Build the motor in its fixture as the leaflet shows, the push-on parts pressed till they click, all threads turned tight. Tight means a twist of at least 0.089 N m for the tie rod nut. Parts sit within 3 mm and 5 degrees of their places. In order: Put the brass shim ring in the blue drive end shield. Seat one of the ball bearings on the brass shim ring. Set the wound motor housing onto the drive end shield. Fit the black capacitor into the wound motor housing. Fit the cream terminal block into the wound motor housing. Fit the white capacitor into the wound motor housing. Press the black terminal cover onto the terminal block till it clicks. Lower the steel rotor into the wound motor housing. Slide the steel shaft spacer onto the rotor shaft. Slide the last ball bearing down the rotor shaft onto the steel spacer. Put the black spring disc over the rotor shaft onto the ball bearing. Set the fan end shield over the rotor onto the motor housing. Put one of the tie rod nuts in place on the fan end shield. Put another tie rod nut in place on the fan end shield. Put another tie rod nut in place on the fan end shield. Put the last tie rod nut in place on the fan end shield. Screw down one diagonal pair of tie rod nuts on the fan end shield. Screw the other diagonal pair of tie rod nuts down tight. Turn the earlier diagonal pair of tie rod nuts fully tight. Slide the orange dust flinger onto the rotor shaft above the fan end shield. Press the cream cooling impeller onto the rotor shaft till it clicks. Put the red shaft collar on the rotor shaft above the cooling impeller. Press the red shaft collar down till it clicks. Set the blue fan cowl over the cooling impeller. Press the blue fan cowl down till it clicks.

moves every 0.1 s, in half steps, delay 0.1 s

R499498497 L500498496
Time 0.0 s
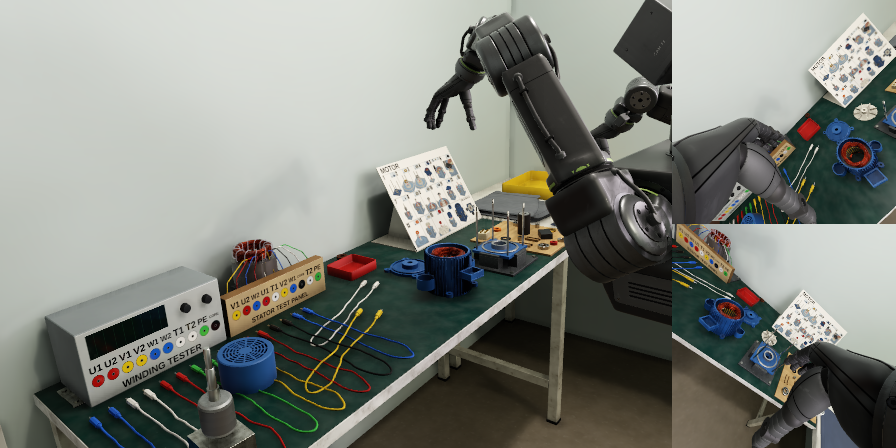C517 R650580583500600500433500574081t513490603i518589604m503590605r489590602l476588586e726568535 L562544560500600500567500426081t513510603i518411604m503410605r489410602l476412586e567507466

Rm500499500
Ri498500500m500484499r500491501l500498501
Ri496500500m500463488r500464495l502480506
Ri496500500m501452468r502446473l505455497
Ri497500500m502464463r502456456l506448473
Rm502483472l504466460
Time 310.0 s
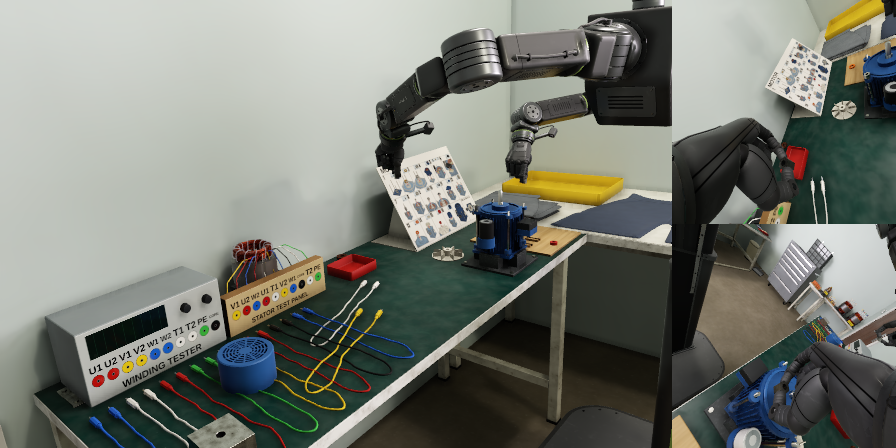C517 R625600635500600501455501411004t515526590i515548592m506537553r492535548l482534544e704547676 L531578588500600501510501400003t514473590i515452592m505462552r491465547l482465542e560508500

R501564498499498502500
R503540499
hold
Ri502492495m500500499r499501499l500501499
hold
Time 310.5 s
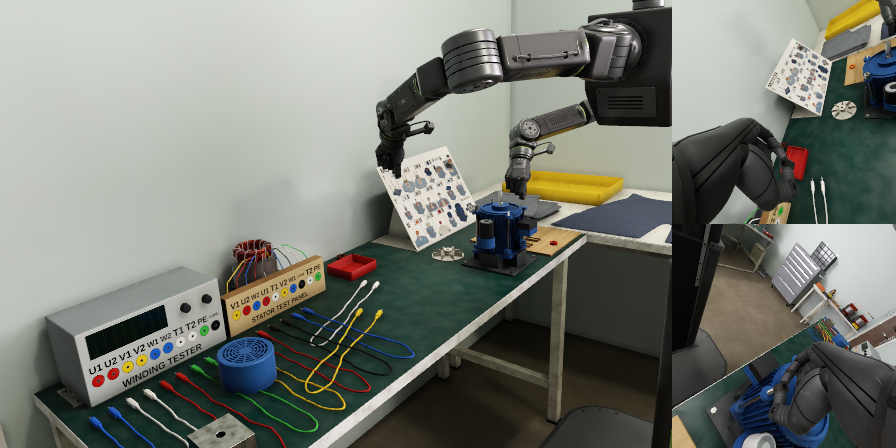C517 R625611634500600500457500410004t515526590i515548592m506537553r492535548l482534544e702551674 L531578588500600501510501401003t514473590i515452592m505462552r491465547l482465542e560509500

hold
hold
hold
R503504499499500502500
R504508497498500504500
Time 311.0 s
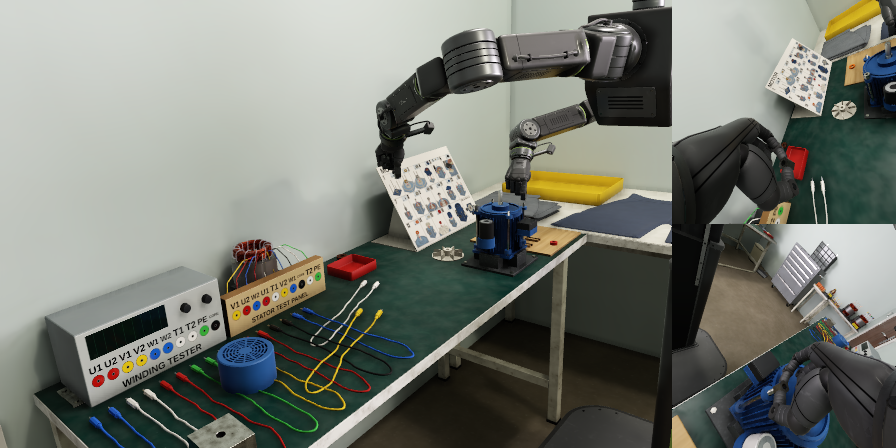C517 R625611634500600500457500410004t515527590i517547592m506537552r491536547l482535543e702552674 L531578588500600501510501401003t514473590i515452592m505462552r491465547l482465542e560509500

R504512497
R504512497
R501510498
hold
Rt502507498r500501500
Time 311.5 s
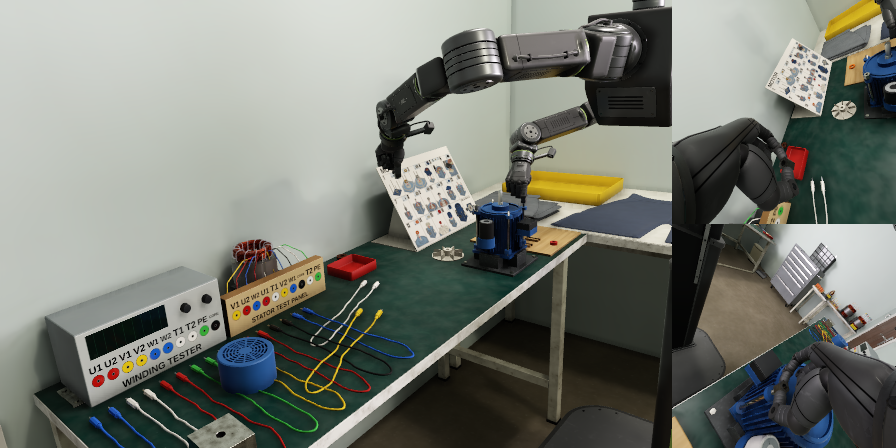C517 R625613633499600499457498410004t515526590i517547592m506537552r491536547l482535543e703553674 L531578588500600501510501400003t514473590i515452592m505462552r491465547l482465542e560509500

hold
hold
R504506500
R504510500499508502500
R504512502502546501500
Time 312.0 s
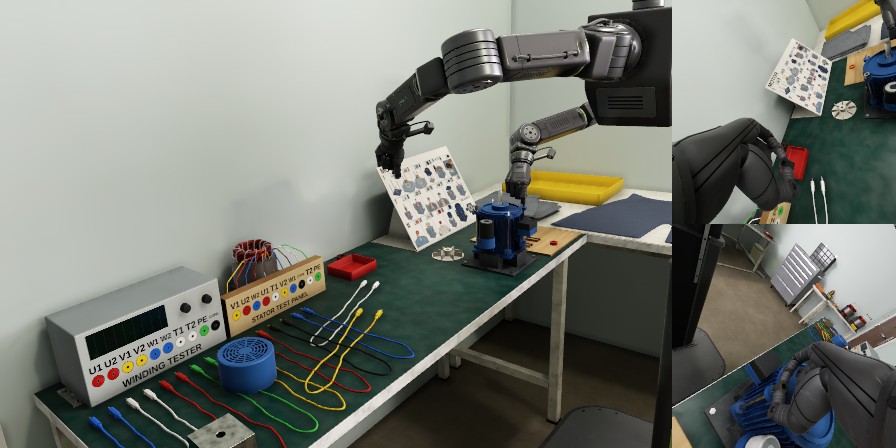C517 R624614633499600499456498410004t516526591i517547592m506537552r491536547l482535543e703553673 L531578588500600501510501400003t514473590i515452592m505462552r491465547l482465542e560509500

R505506503502590501500
R505502503500622500500
R506500501498634504500
R506500501498640504500
R505498503499636506500
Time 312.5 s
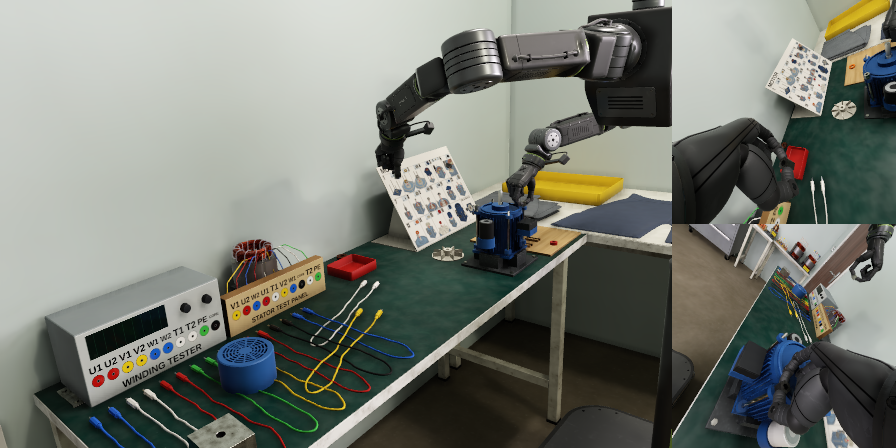C517 R625616634500600501409500459003t515527591i517548592m506537552r491536547l482535543e713557670 L531578588500600501510501401003t514473590i515452592m505462552r491465547l482465542e560509500

R505492504502600505500
R505488503502556505500
R504490502
hold
hold
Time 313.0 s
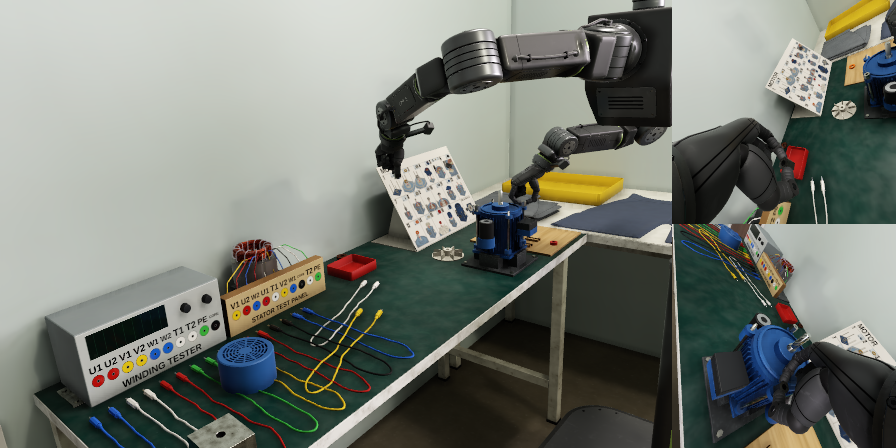C517 R625615634498600502401498511003t516527591i517548592m506537552r491536547l482535543e720568657 L531578588500600501510501401003t514473590i515452592m505462552r491465547l482465542e560509500

hold
hold
Rt501505497i500493495
Rt501502499i500498499
Rt500499500i500501500
Rt500499500
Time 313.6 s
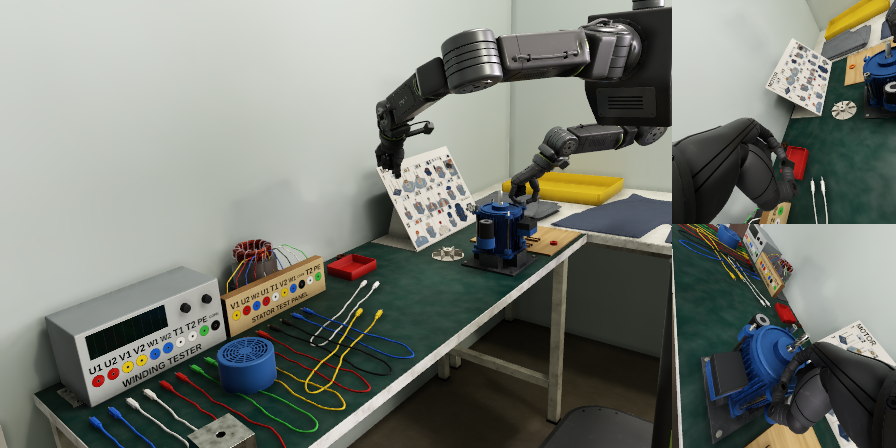C517 R625615634498600502401498512004t516526591i517548593m506537552r491536547l482535543e720568657 L531578588500600501510501400003t514473590i515452592m505462552r491465547l482465542e560509500

Rt499498500i500502500
Rt500497500i500502500
Rt499495499i500507499m500500502r500499501l500500501
Ri499508499m500499505r500500503l501498502
Rt499498499i498506499m500500506r500499504l500499504
Rt499500500i498502500m500500505r500497504
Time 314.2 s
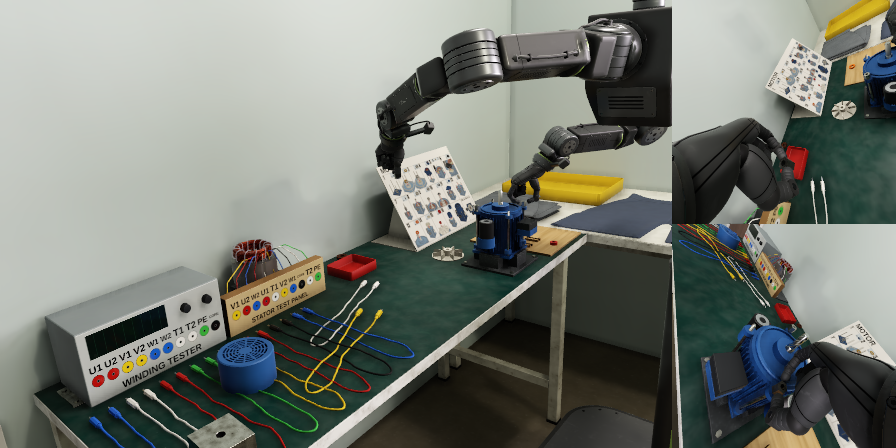C517 R625614634498600502401497512012t515521591i517555592m506537554r491536548l482534544e720568657 L531578588500600501510501401003t514473590i515452592m505462552r491465547l482465542e560509500

R503494499i498500500m500500505r500498505l500500502
R503468499l500500503
R502440501r500501503
R502424505500496500500m500500501r500500502
R505428512501490498500l501500501
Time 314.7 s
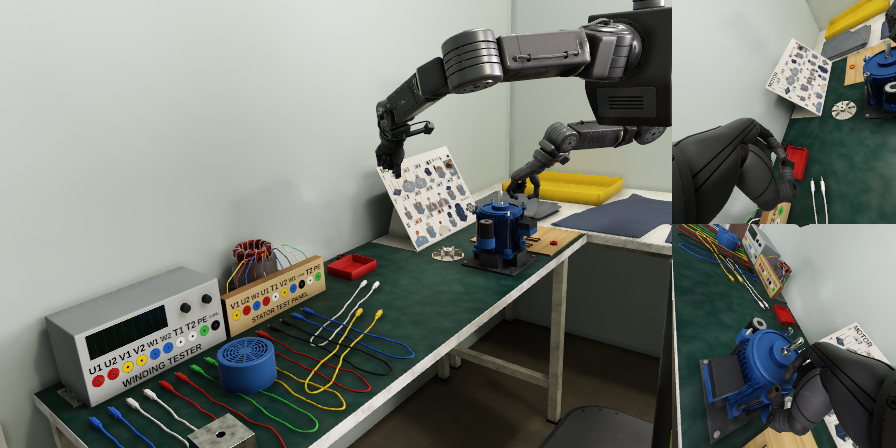C517 R625610634498600502401497512013t514521591i514557592m506537561r491534554l481533548e720567658 L531578588500600501510501400003t514473590i515452592m505462552r491465547l482465542e560509500

R508454533501476498500
R513486555499464497500
R514512571499456497500l500500501
R514528580499454497500
R515536583499454497500
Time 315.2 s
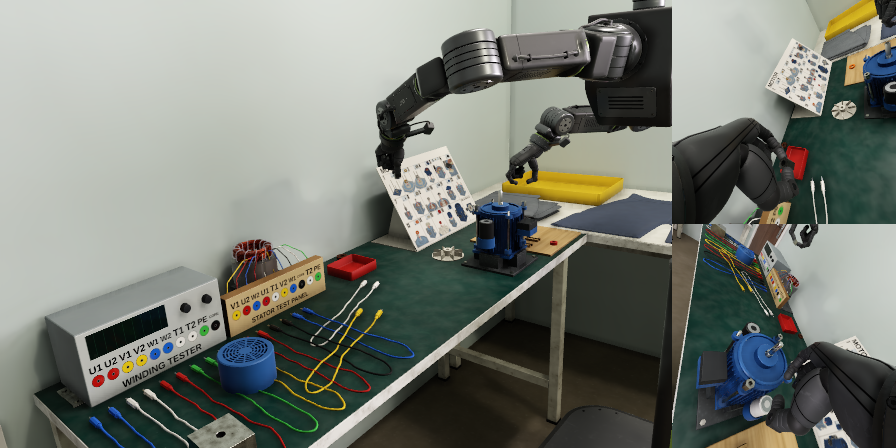C517 R626602642499600502400499493013t514521591i514557592m506537562r491533556l482533549e721558667 L531578588500600501510501401003t514473590i515452592m505462552r491465547l482465542e560509500

R515544583498454499500
R519556580498454499500
R522570578500454500500
R525586572500454500500
R524602565499454502500
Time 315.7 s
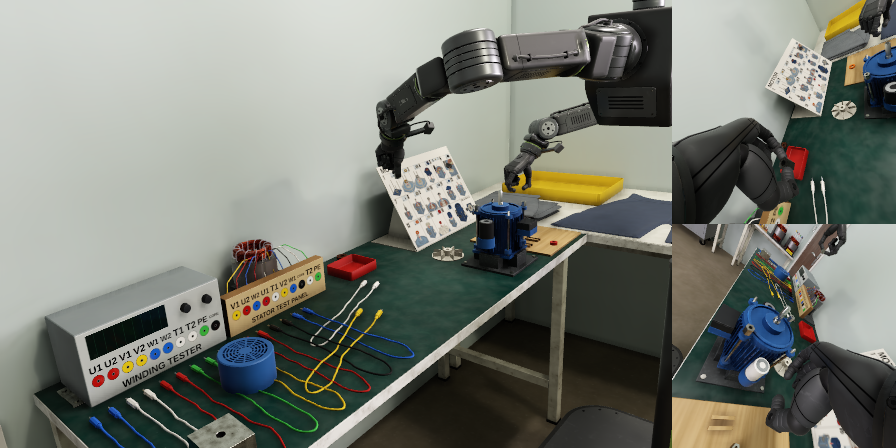C517 R630613659501600501408501460013t514521591i514557592m506537562r491533556l482533550e721549673 L531578588500600501510501401003t514473590i515452592m505462552r491465547l482465542e560509500

R525616554500458500500
R524620543502462501500
R519610529502470501500
R515592519502476501500
R509560509
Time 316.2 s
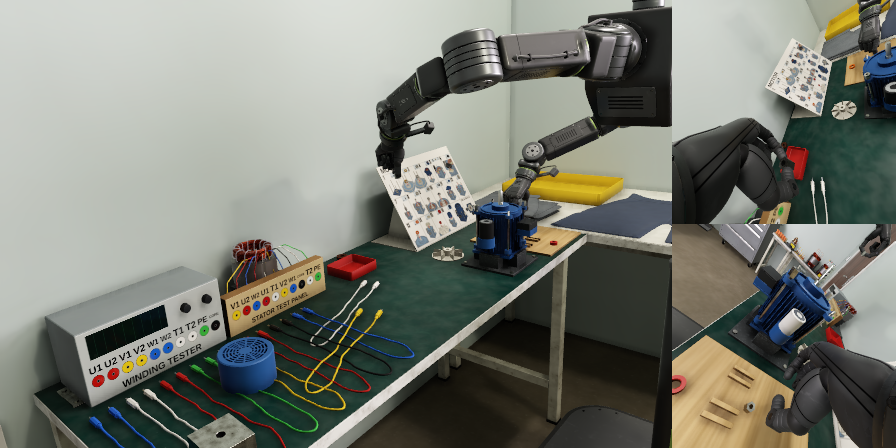C517 R634634670500600500423500437013t514521591i514557592m506537562r491533556l482533550e712557669 L531578588500600501510501401003t514473590i515452592m505462552r491465547l482465542e560509500

hold
hold
hold
hold
hold
hold
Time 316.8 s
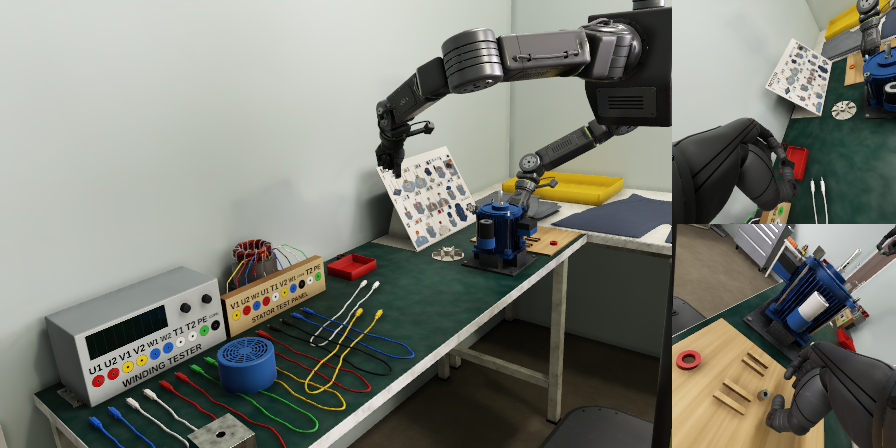C517 R635644672500600501428500431013t514521591i514557592m506537562r491533556l482533550e708561667 L531578588500600501510501401003t514473590i515452592m505462552r491465547l482465542e560509500

R503518499
R503538499
R501550498
R503548499500502500500
R503540499
R503532499
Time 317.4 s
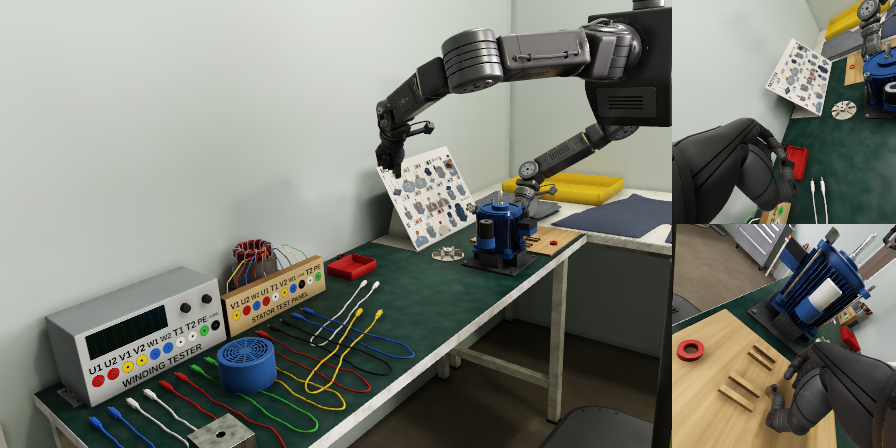C517 R635651672500600500428500431013t514521591i514557592m506537562r491533556l482533550e704565664 L531578588500600501510501401003t514473590i515452592m505462552r491465547l482465542e560509500

R501520498
hold
hold
hold
hold
Rt500505500i501495500
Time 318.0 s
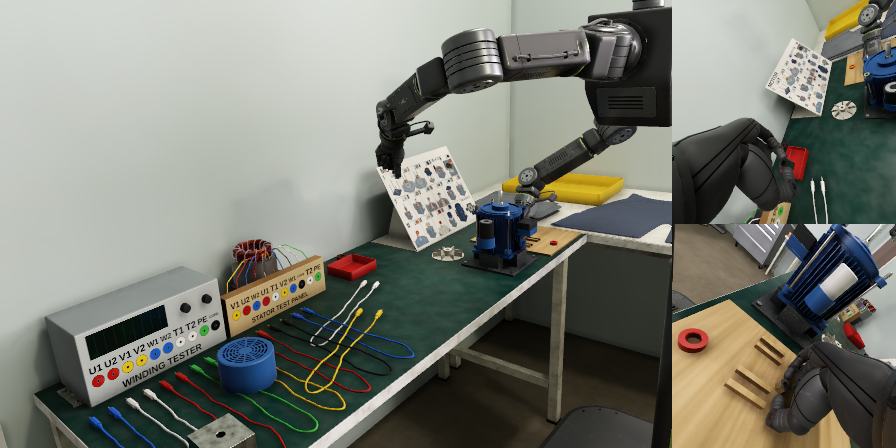C517 R635656672500600500427500431013t514521591i514557592m506537562r491533556l482533550e701567662 L531578588500600501510501401003t514473590i515452592m505462552r491465547l482465542e560509500

hold
Ri501495500
Ri500495500
Rt500501500i500495500
Rt500501500i500495500
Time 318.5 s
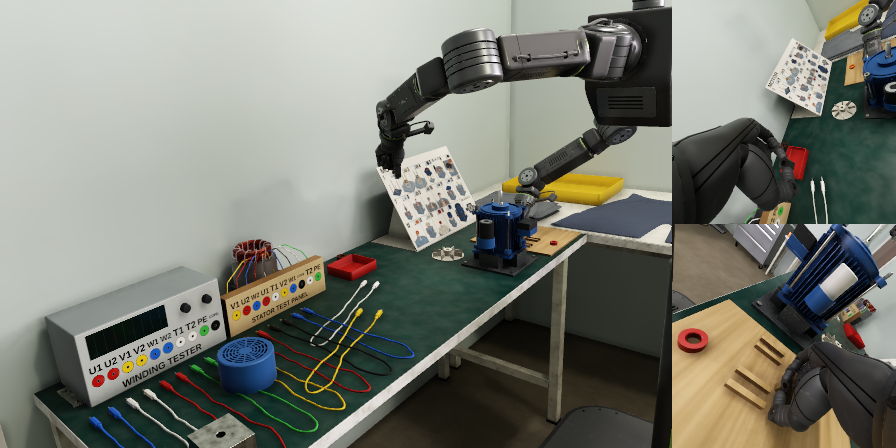C517 R635656672500600500427500431005t514526591i515551592m506537562r491533556l482533550e701567662 L531578588500600501510501400003t514473590i515452592m505462552r491465547l482465542e560509500

Rt500499499i500499499
Rt501502498i501497498m500500499r500500499l501500499
Rt501506497i501495496m500500497r500500497l501500498
Rt501507497i501494496
R503494499t500507498i501493497m500500497l500500498
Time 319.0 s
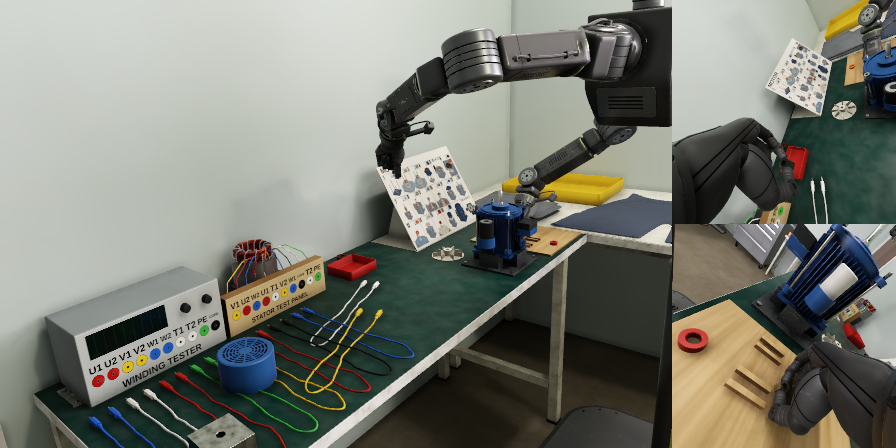C517 R635656672500600500427500431004t515526590i515548591m506537560r492533554l482533549e701567662 L531578588500600501510501400003t514473590i515452592m505462552r491465547l482465542e560509500

R503486499m500500497r500500498l500500498
R503478499r500500498
R503470499t501508497m500500497r500500498l501500498
R498454499r500500498
R494428495500498500500
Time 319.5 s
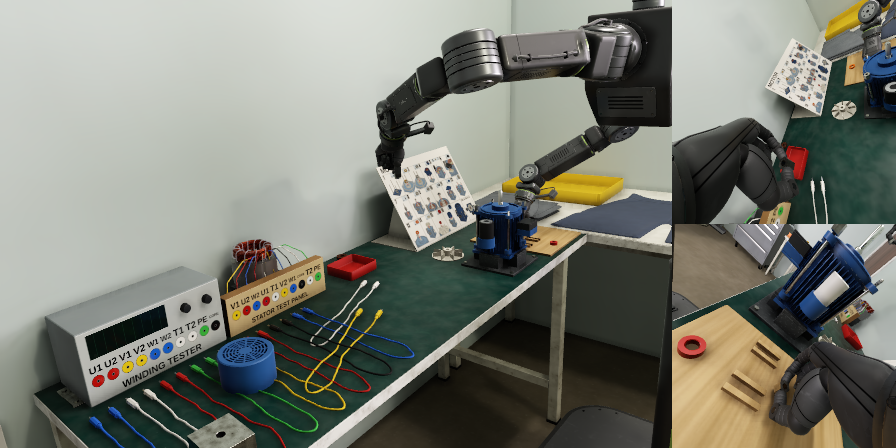C517 R635652672500600501427500431003t514527590i515548592m506537556r492533551l482533546e703565663 L531578588500600501510501400003t514473590i515452592m505462552r491465547l482465542e560509500

R485404490500496500500m500500498r500500498l500500498e529456536
R475386483500494500500e523450540
R463378475497492501500e508450537
R456376467497488501500i501492496m500501499r500501499l500501499
R447380458498486499500
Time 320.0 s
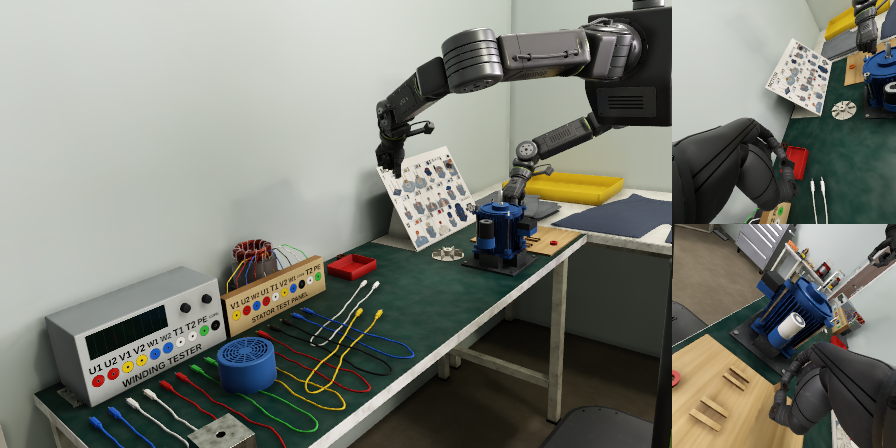C517 R631633669500600501429501429003t514527590i515548592m506537554r492533549l482533544e709557670 L531578588500600501510501400003t514473590i515452592m505462552r491465547l482465542e560509500

R440388450498484499500
R434394443498484499500
R427402440500484500500r500501499l500501499
R428410438500484500500
R431420440499484502500
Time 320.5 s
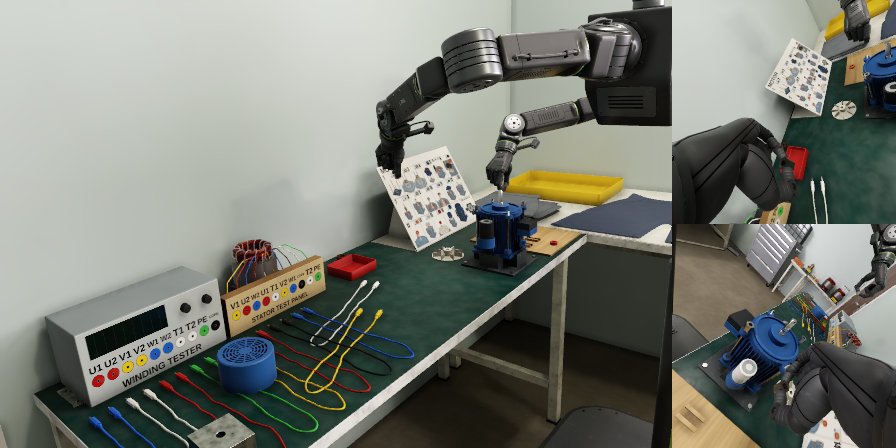C517 R616608658500600501438501421004t514527590i515548592m506538553r492534548l482535543e702551675 L531578588500600501510501400003t514473590i515452592m505462552r491465547l482465542e560508500

R447452450499486502500
R467498466499488502500r499501499
R486542482
R496566494
R501560498
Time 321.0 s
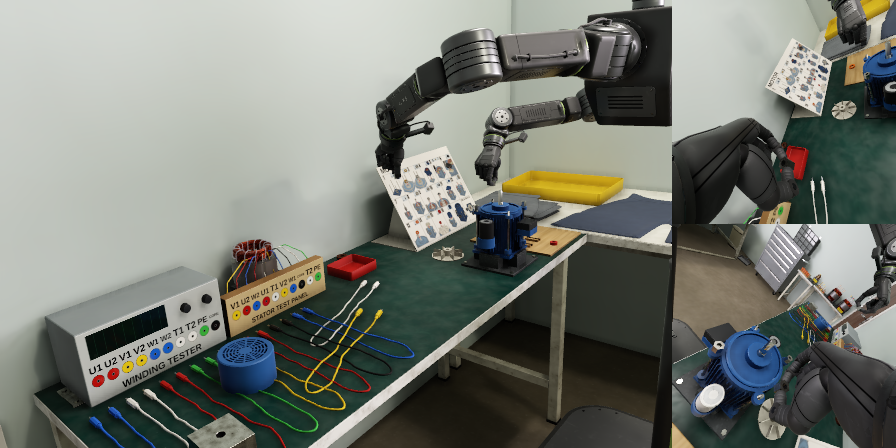C517 R607605649500600500446500416004t514527590i515548592m506538553r491535547l482535542e691551673 L531578588500600501510501400003t514473590i515452592m505462552r491465547l482465542e560508500

R503538499
R503516499
hold
hold
hold
hold
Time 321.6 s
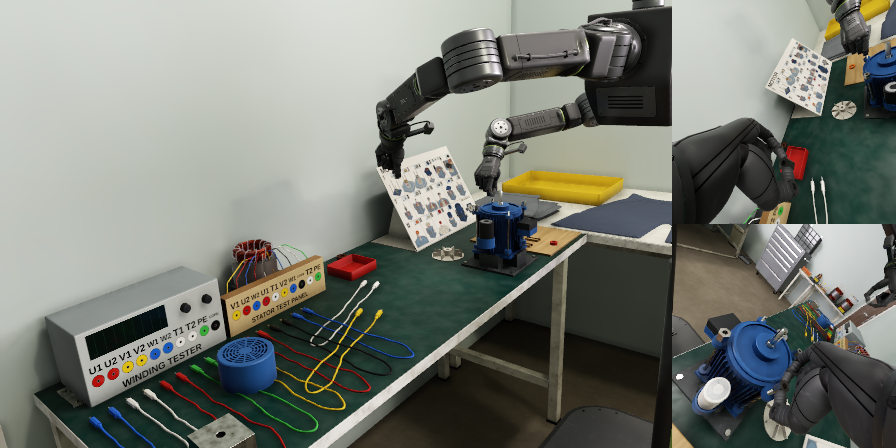C517 R607611649500600500446500416004t514527590i515548592m506538553r491535547l482535542e690554671 L531578588500600501510501401003t514473590i515452592m505462552r491465547l482465542e560508500

hold
R503504499
R504510497
R502514496499500502500
R503514499
R502510501
hold
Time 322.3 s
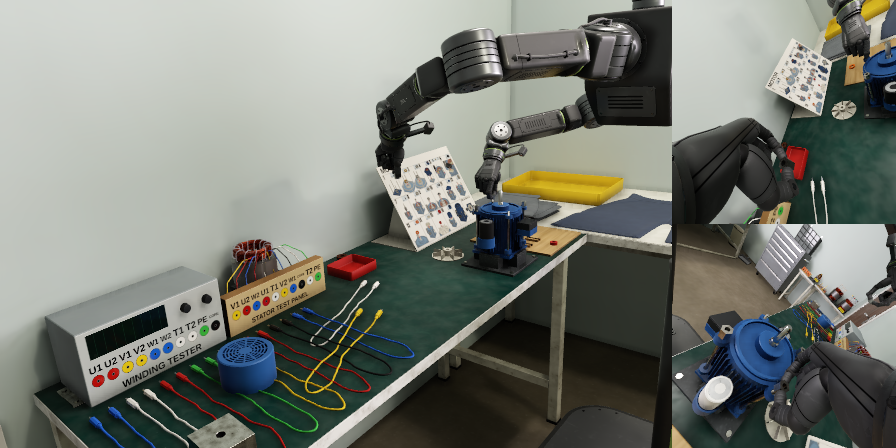C517 R607614649499600500446499416004t514527590i515548592m506538553r491535547l482535542e690555670 L531578588500600501510501400003t514473590i515452592m505462552r491465547l482465542e560508500

hold
hold
R503506499e495496502
R503510499500508500500
R504510502500546500500
R505506503500590500500
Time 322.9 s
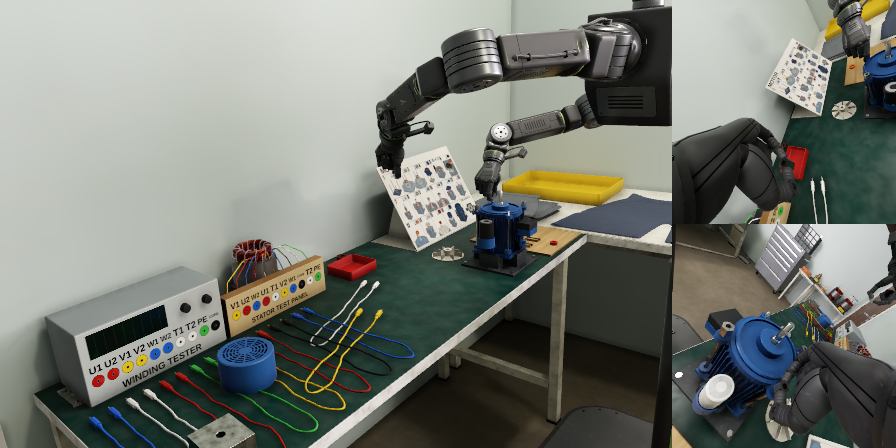C517 R607615649499600500445499416004t514527590i515548592m506538553r491535547l482535542e690555670 L531578588500600501510501401003t514473590i515452592m505462552r491465547l482465542e560508500

R505502503500622500500
R508502502499636502500
R506502501499640502500 L504498502
R506498501500634504500
R505494503500598504500
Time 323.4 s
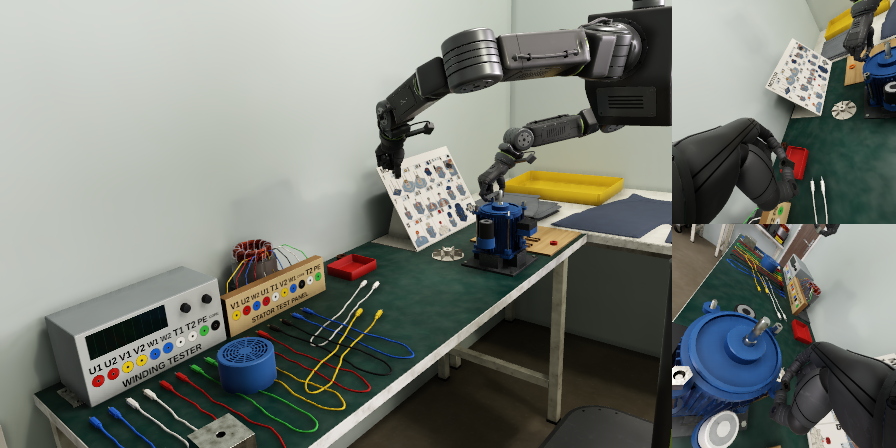C517 R607616650501600500402501481004t514527590i515549592m506538553r491535547l482535542e702560668 L531578588500600501510501401003t514473590i515452592m505462552r491465547l482465542e560508500

R504490502502556505500
hold
hold
hold
R503494499500500500500
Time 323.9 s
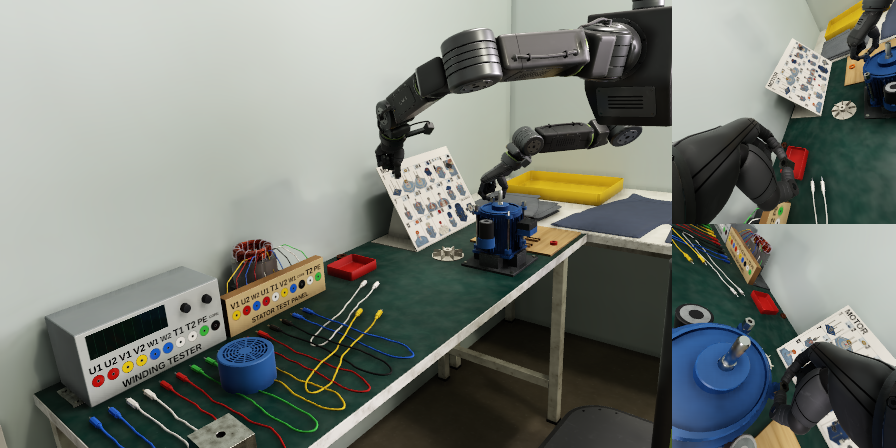C517 R607615650499600501403499524004t514527591i515548592m506538553r491535547l482535542e704568660 L531578588500600501510501400003t514473590i515452592m505462552r491465547l482465542e560508500

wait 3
Rt501504499i501496498
Rt500499500i500499500
Ri500501500
Rt500498500i500502500
Rt500498499i500502499
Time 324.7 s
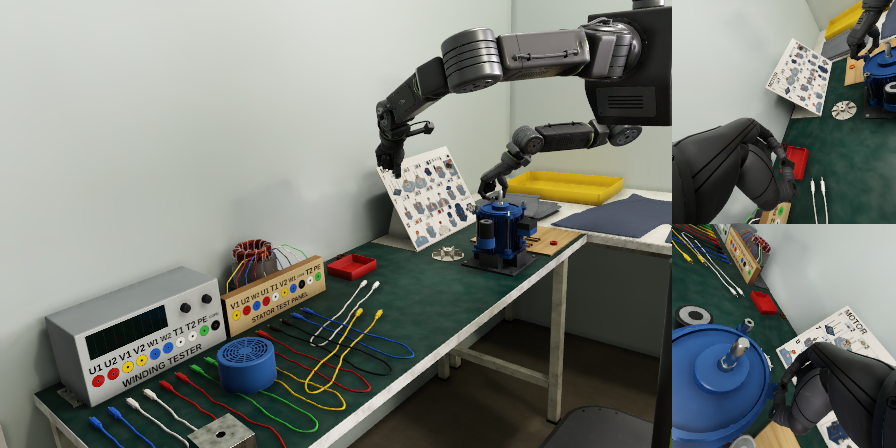C517 R607615650499600501403499524005t514526591i515549593m506538553r491535547l482535542e704568660 L531578588500600501510501401003t514473590i515452592m505462552r491465547l482465542e560508500

R504500502t500497499i500503499
Rt500497499i499506499m500499503r500500502l500499503
Rt500499500m500499506r500499503
Ri500503500m500498506r500498506l501498505
Rm499500505r500499505l500499502
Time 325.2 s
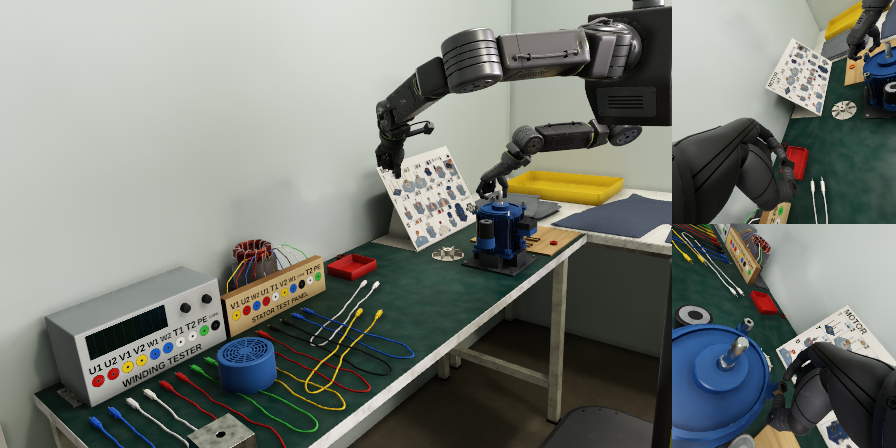C517 R607615650499600501403499524011t514523590i514556592m506537557r491535549l481534545e704568660 L531578588500600501510501401003t514473590i515452592m505462552r491465547l482465542e560508500

R503482499m499500504r500500503l501498503 L509512500
R503452499r500500502l501499502 L519536503
R504424502r500500502l501499502 L530568503
R506412505500498500500 L539594506502500501500
R516414521500496500500r500500502l500500501 L546610507504498502500
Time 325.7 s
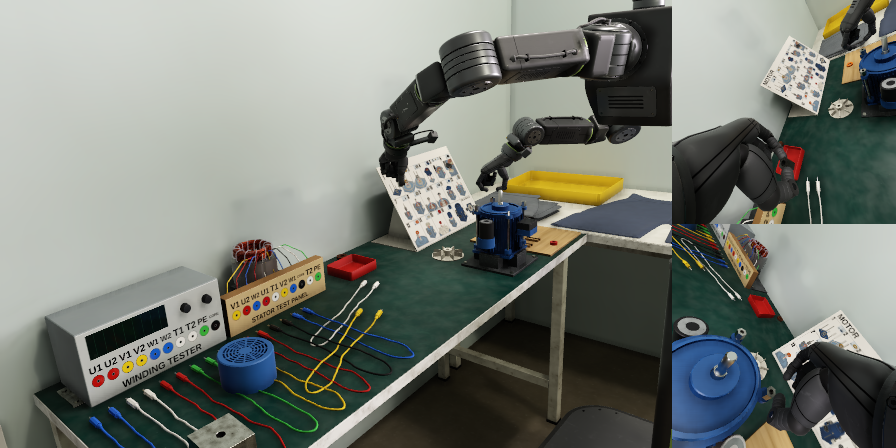C517 R607606650499600501403499524011t514523590i515556592m505536562r491534554l482532549e704566662 L534585588500600501510501401003t514473590i515452592m505462552r491465547l482465542e559510502

R533426547500492500500 L548616506
R550438576500490500500 L550618507504500502500e491556536
R564446596500488500500 L550618507504502502500
R573450607498488499500 L550620507504502502500
R575452610498488499500 L548620506504502502500
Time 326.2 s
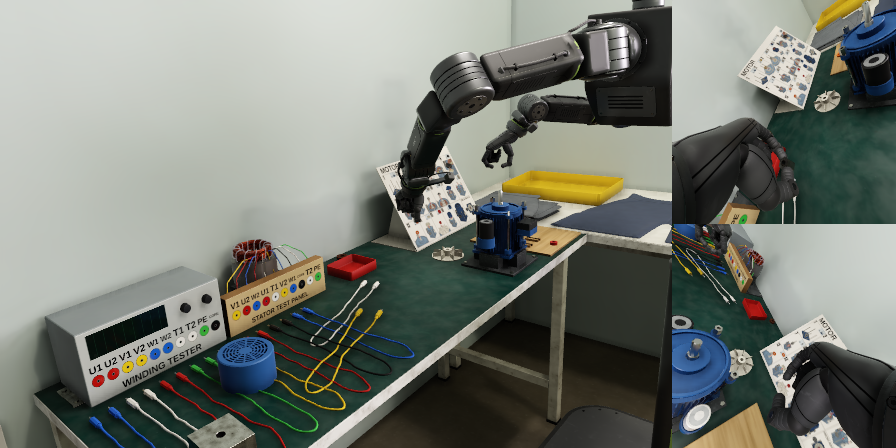C517 R614593661499600501402499519011t514523590i515556592m505536562r491534556l482532550e711556670 L542608590499600502510502401003t514473590i515452592m505462552r491465547l482465542e557519508

R576454613498488499500 L548622506
R575454615500488500500 L547622505504500502500
R575456615500490500500 L543620503
R575456615500490500500 L540618504503498504500
R568460607500490500500 L532606502503498504500
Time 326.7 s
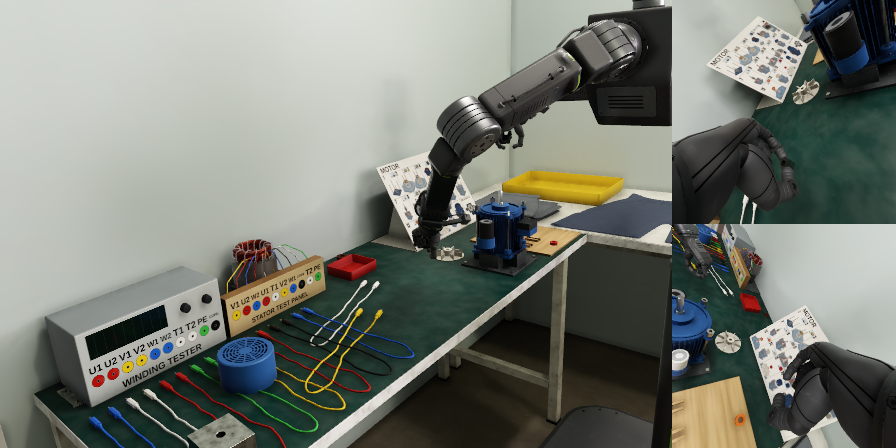C517 R631583688500600500400500510011t514523590i515556592m505536562r491534556l482532550e727540675 L553636592499600504509505401003t514473590i515452592m505462552r491465547l482465542e561539514

R560466592500492500500 L520588501
R544476566501494498500 L509570500
R524484536501496498500 L503556499
L501546498
L501536498
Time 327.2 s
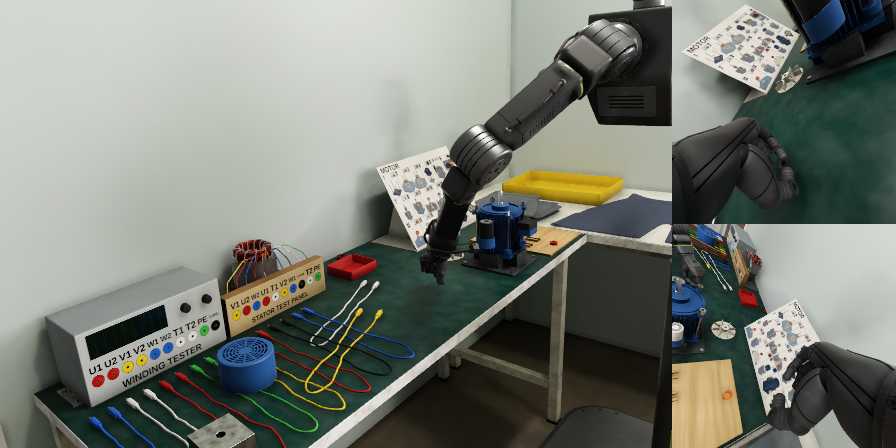C517 R641577704500600500400500505011t514523590i515556592m505536562r491534556l482532550e733533676 L557653592498600505510506401003t514473590i515452592m505462552r491465547l482465542e568554519

L499522497
L499512497
hold
hold
hold
